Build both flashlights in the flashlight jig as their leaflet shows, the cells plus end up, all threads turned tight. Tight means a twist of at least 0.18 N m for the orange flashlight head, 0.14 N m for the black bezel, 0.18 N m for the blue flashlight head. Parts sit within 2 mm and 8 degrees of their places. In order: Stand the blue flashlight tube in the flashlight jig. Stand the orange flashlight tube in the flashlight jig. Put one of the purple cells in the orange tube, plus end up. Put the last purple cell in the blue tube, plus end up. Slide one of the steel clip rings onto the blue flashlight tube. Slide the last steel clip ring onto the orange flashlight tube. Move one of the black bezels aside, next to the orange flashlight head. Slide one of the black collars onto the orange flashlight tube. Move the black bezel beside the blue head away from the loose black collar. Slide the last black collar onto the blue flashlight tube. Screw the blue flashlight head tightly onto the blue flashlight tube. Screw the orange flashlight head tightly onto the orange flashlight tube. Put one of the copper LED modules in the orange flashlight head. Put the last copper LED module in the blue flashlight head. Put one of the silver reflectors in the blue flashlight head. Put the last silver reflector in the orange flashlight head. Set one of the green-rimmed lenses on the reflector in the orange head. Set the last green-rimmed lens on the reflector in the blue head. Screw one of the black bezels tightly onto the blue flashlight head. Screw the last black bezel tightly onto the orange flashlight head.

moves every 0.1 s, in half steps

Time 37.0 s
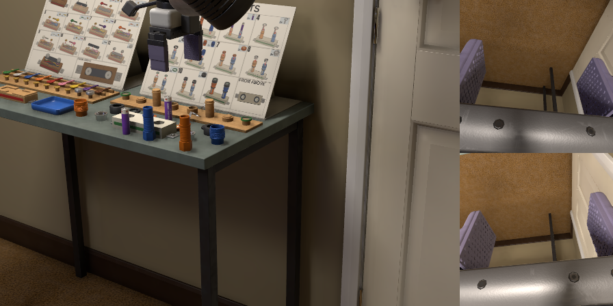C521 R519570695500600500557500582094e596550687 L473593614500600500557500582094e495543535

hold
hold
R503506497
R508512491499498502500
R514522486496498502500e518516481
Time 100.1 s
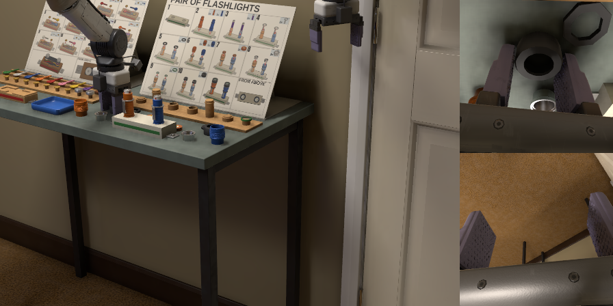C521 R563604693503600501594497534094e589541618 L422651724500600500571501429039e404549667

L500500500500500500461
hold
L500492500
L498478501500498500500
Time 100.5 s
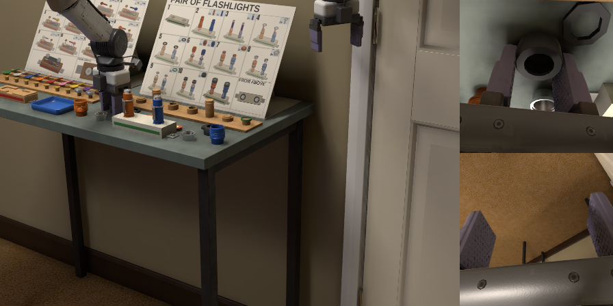C521 R563604693503600501594497534094e589541618 L422651724500600500571501429038e403549667

L487472506500488500500
L471480515500472500500
L466494519500466500500
L473506515500470500500
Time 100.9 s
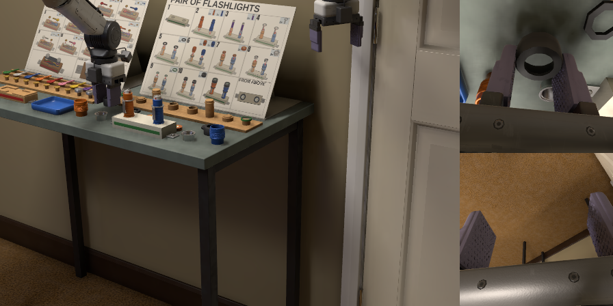C521 R563604694503600501594497534094e589541618 L417647726499600500582501442038e401547666

L483508507500480500500
L494504502500490500500
hold
hold
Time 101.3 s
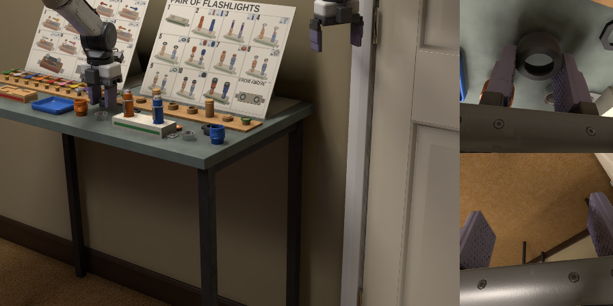C521 R563604693503600501594497534094e589541618 L415648727500600500587500450038e402548667

L500502500
L498506501
L500508500
L501508502
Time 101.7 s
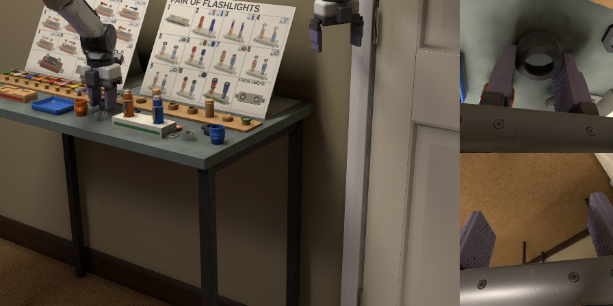C521 R563604693503600501594497534094e589541618 L415649727500600500587500450038e403548667

L500510500
L500510500
L500508500
L500506500
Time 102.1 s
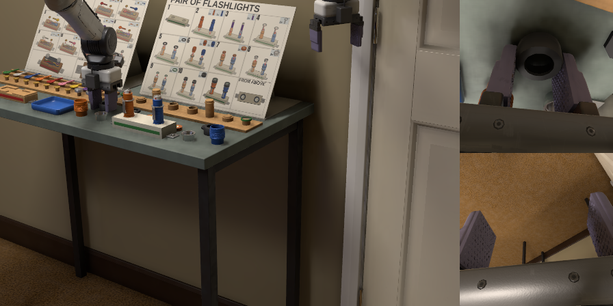C521 R563604693503600501594497534094e589541618 L415651727500600500587500450038e404549668

hold
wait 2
L500500500500500500511
hold
hold
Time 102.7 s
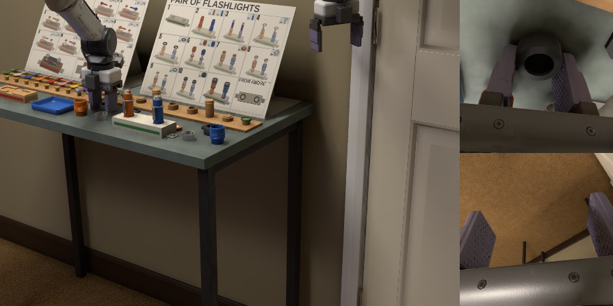C521 R563604693503600501594497534094e589541618 L415651727500600500587500450042e405549669

hold
hold
hold
L500490500
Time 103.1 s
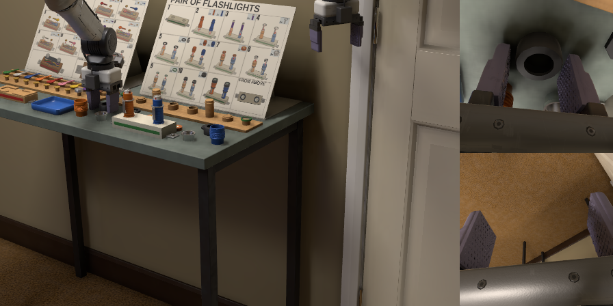C521 R563604693503600501594497534094e589541618 L415651727500600500587500450049e405549669

L502474499
L516458497
L544446493500498500500e471484482
L569462487500496500500
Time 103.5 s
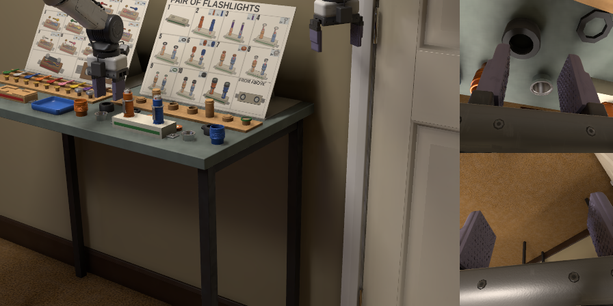C521 R563604693503600501594497534094e589541618 L422641726499600501587501451049e399547665

L583500484499494498500
L575530485499494498500
L544534493500496500500
L514524498500498500500
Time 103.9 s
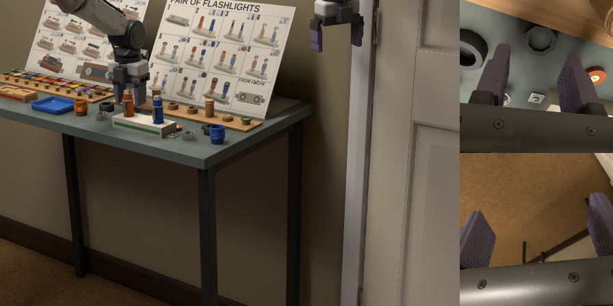C521 R563604693503600501594497534094e589541618 L434646724500600500589500454049e405551665

hold
hold
L500500500
hold
L500504500
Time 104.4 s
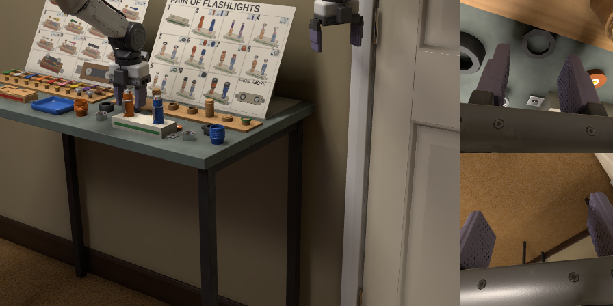C521 R563604693503600501594497534094e589541618 L434647724500600500589500454049e407551665

L500510500500498500500
L500516500
L500518500
L500516500498500501500
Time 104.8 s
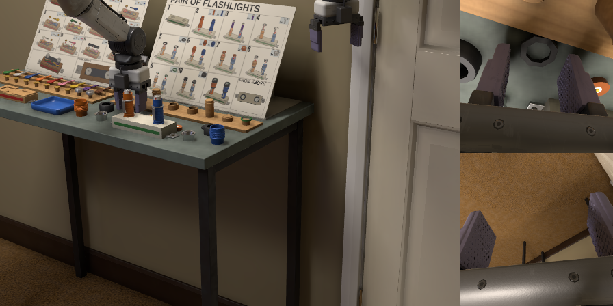C521 R563604693503600501594497534094e589541618 L434651724500600500589500455049e409552666

L500514500
L501510502
hold
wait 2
L500500500500500500460
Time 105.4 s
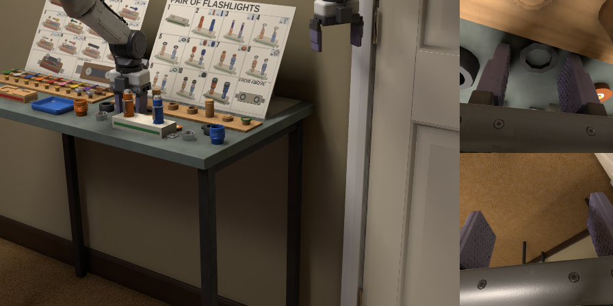C521 R563604693503600501594497534094e589541618 L434652724500600499589500455049e411553667

L499500498500500500460
L500500500500500500460
hold
L500500500500500500460
L500500500500500500463
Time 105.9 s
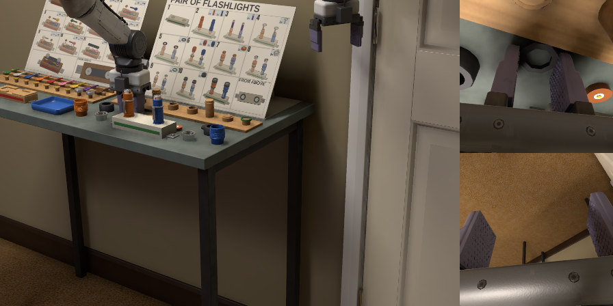C521 R563604694503600501594497534094e589541618 L434652724500600499589500455033e411553667

hold
L500500500
L500490500
L499474498
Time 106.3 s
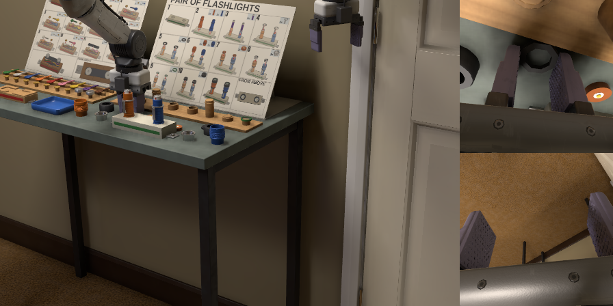C521 R563604693503600501594497534094e589541618 L434652724500600499589500455033e410553667

L500450485498496501500
L501424464494490500500
L502410439488484502500
L503410415483480505500e439470446
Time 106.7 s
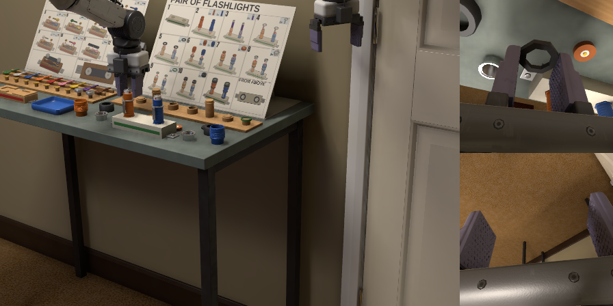C521 R563604694503600501594497534094e589541618 L434637717499600495592499461033e399548658

L505424404481478506500
L505444402481476506500
L506468419483480505500
L505496448487486504500
